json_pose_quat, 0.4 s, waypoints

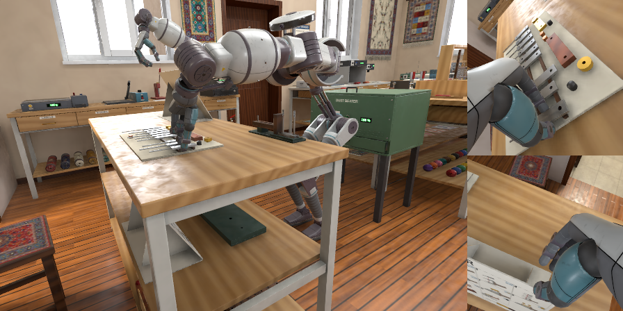R 853 -383 1149, -51 19 -84, 86 11 -50, 30, tips 21 33 153, 30 83 154, 6 83 154. L 935 504 849, 16 1 -99, -10 100 0, 6, tips 21 -41 153, 23 -80 155, 9 -54 83. Camera 1108 1272 1034, -39 -88 -29, -91 42 -4
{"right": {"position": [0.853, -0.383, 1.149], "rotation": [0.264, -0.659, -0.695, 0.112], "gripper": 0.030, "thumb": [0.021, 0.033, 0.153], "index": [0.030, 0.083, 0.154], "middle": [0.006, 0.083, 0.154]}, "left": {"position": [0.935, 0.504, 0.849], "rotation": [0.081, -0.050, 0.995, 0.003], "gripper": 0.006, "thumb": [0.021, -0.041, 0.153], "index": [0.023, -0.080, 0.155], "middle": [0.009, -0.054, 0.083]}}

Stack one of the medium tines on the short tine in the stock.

{"right": {"gripper": 0.029}, "left": {"position": [0.920, 0.506, 0.887], "rotation": [0.079, -0.084, 0.993, 0.008], "gripper": 0.000, "thumb": [0.022, -0.047, 0.151], "index": [0.024, -0.072, 0.153], "middle": [0.009, -0.055, 0.079]}}
